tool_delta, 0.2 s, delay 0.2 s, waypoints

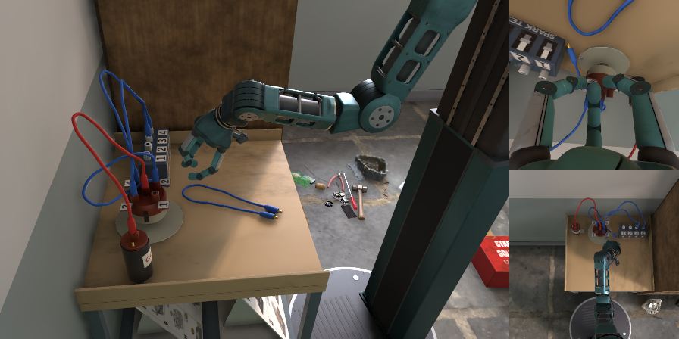R -127 585 745, -57 80 -17, 9 -15 -98, 22, tips 0 -21 151, 21 12 152, 12 -7 130. Base. Camera 705, 3 62 79, 100 -5 0

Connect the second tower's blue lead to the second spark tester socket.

R518496501542496483501t500497502i501501500m500500500 B500500500
